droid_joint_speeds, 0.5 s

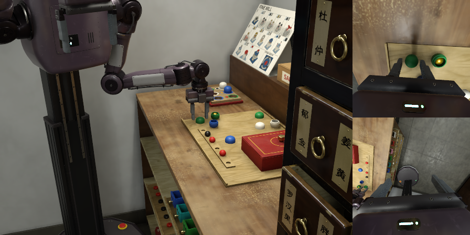R joints 148 9 -137 77 -77 62 140, 523 -126 1341, 0 0 -100, 0 -100 0, 110. L joints -15 -11 47 118 22 -101 86, 225 459 895, 0 0 -100, 42 91 -1, 48. Torso joints 852. Base. Camera 1365 -494 1521, -74 54 -39, 60 80 -4

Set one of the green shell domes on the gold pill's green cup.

[0.00, 0.00, 0.00, 0.00, 0.00, 0.00, 0.00, 0.00, 0.01, -0.01, 0.00, -0.03, 0.00, 0.03, -0.01, 0.68, 0.000, 0.000, 0.000, 0.000]
